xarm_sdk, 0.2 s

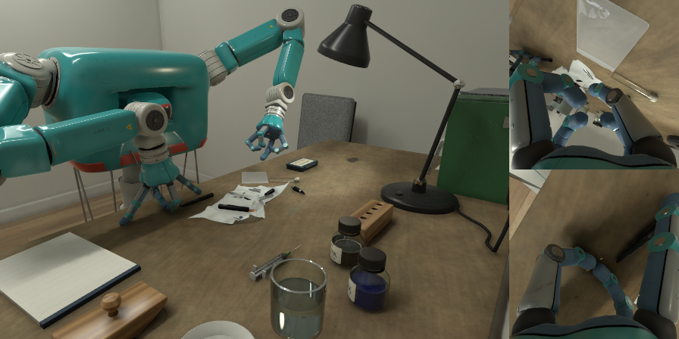R 330 -115 1, 1 16 -99, 100 -5 0, 1, tips 0 -7 111, 87 0 116, 0 8 111, -105 0 98. L 358 191 65, 21 -64 -74, -22 71 -67, 6, tips 0 0 123, 20 0 91, 0 -19 91, -19 0 91. Camera 930 -500 315, -63 72 -31, 75 66 -1
right.set_servo_cartesian([330.3, -114.9, 0.8, 179.9, -9.1, 87.1])
right.set_gripper_position(8)
right.move_thumb(0.0, -6.7, 111.3)
right.move_index(86.7, 0.0, 116.3)
right.move_middle(0.0, 7.8, 111.1)
right.move_ring(-105.3, 0.0, 98.4)
left.set_servo_cartesian([358.5, 191.1, 65.1, -138.1, 0.4, -162.5])
left.set_gripper_position(39)
left.move_thumb(0.0, -0.1, 123.0)
left.move_index(19.5, 0.0, 90.8)
left.move_middle(0.0, -19.3, 91.0)
left.move_ring(-19.5, 0.0, 90.9)

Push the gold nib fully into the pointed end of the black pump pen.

right.set_servo_cartesian([329.7, -112.3, -4.6, 180.0, -10.3, 87.0])
right.set_gripper_position(0)
right.move_thumb(0.0, -3.5, 108.6)
right.move_index(87.2, 0.0, 116.0)
right.move_middle(0.0, 2.5, 107.4)
right.move_ring(-96.2, 0.0, 108.8)
left.set_servo_cartesian([358.8, 191.2, 64.8, -138.1, 0.3, -162.5])
left.set_gripper_position(41)
left.move_thumb(0.0, 0.6, 123.5)
left.move_index(19.9, 0.0, 90.8)
left.move_middle(0.0, -19.8, 91.4)
left.move_ring(-19.9, 0.0, 90.8)
